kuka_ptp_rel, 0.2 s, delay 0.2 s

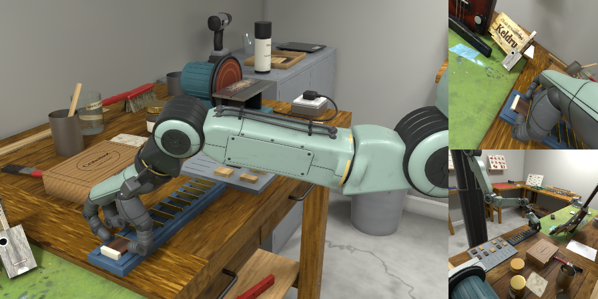R joints -27 16 85 -13 -66 28, 637 263 21, 0 6 -100, 100 4 0, 27, tips 22 25 129, 22 89 131, 8 54 77, -13 51 68. Torso joints 770. Base. Camera 151 649 463, 52 -75 -41, -83 -56 -2

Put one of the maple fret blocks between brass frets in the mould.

PTP_REL {A1 1.13, A2 -0.38, A3 2.35, A4 0.87, A5 -1.68, A6 -1.62}
GRIP(25.1)
SET_middle({middle_x 0.0, middle_y -0.1, middle_z 4.0})
SET_ring({ring_x 0.1, ring_y -1.0, ring_z 3.2})
